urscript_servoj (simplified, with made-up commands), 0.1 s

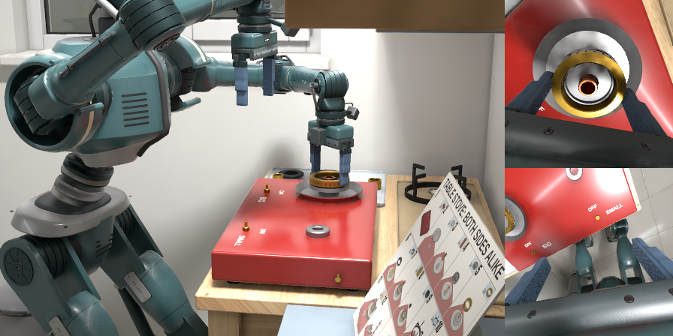R joints 122 11 -87 94 -58 96 -94, 352 26 350, 0 0 -100, 0 -100 0, 110. L joints 72 65 -72 114 -96 94 -74, 410 298 124, 0 0 -100, 86 -52 0, 91. Torso joints 326. Base. Camera 986 -1323 602, -42 87 -26, 90 43 -1
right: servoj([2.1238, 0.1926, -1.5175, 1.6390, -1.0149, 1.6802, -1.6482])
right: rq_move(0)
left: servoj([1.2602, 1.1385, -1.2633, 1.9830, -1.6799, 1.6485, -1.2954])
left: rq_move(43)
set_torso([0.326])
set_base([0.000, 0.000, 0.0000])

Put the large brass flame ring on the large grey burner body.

right: servoj([2.1239, 0.1932, -1.5174, 1.6403, -1.0149, 1.6798, -1.6477])
left: servoj([1.2562, 1.1380, -1.2648, 1.9830, -1.6841, 1.6443, -1.2946])
left: rq_move(66)
